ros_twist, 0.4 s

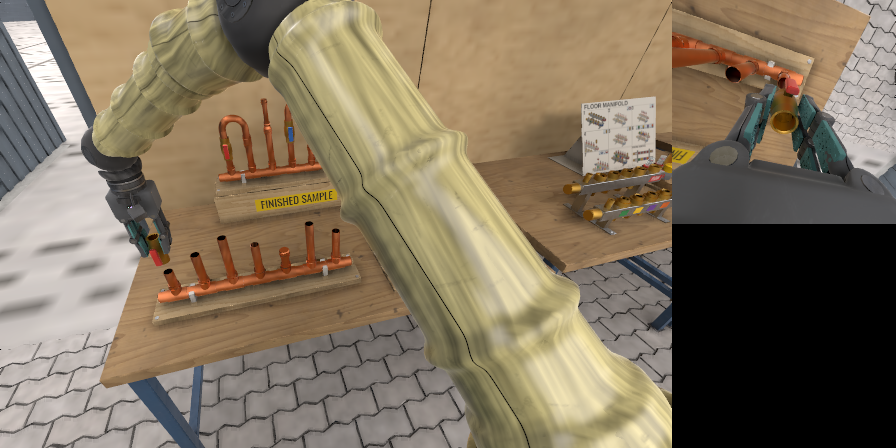R 759 251 189, 0 0 -100, -3 100 0, 32. Base. Head -14 37. Camera 135 -21 649, 78 -19 -60, -24 -97 0

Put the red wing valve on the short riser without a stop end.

twist: {linear: {x: -0.030, y: -0.011, z: -0.021}, angular: {x: 0.00, y: 0.00, z: 0.00}}
gripper: {position: 0.000}
cmd_vel: {linear: {x: 0.000, y: 0.000}, angular: {z: 0.000}}
head: {pan: 0.00, tilt: 0.00}
